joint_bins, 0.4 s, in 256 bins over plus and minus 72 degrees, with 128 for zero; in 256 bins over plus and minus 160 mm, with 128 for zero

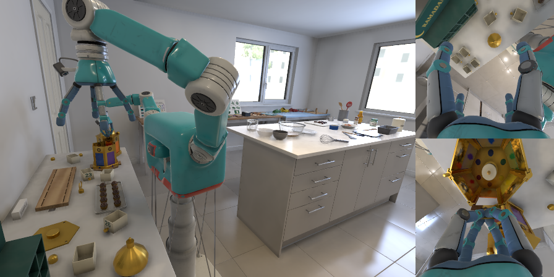R joints 89 125 -100 95 -72 88 -114, 232 -661 196, -10 5 -99, 15 -99 -7, 1, tips 0 -7 122, 8 0 122, 0 7 122, -7 0 122. L joints 137 77 -95 88 -50 113 -47, 378 317 483, 0 0 -100, 0 -100 0, 126, tips 0 73 123, 73 0 123, 0 -73 123, -73 0 123. Torso joints 417. Base. Camera 433 845 577, -54 -80 -27, -83 55 4

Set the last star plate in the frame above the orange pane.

128 130 127 131 126 124 129 0 128 128 128 128 128 128 128 128 128 128 128 128 128 128 128 128 128 128 128 255 128 128 128 128 128 128 128 128 128 128 128 128 128 128 128 128
